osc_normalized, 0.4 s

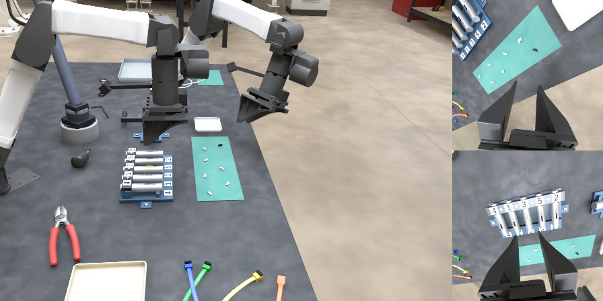R 305 -50 118, 0 0 -100, -64 77 0, 40. L 413 215 101, -13 -33 -94, 13 93 -34, 40. Camera 926 -707 588, -46 74 -49, 84 55 5

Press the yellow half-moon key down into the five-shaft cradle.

[0.002, 0.002, 0.035, 0.004, -0.004, 0.002, -0.07, 0.000, 0.000, 0.000, 0.000, 0.000, 0.000, -0.07]
